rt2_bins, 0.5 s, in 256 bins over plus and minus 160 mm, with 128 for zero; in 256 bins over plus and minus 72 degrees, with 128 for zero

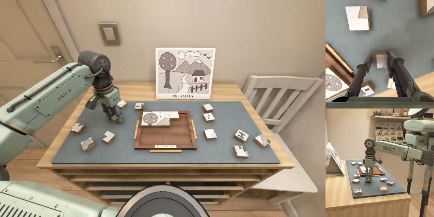R 618 211 41, 0 0 -100, 51 86 0, 39. Base. Head 0 45. Camera 237 0 467, 71 0 -70, 0 -100 0

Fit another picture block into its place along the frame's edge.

0 126 125 150 128 128 129 189 128 128 128 128 128
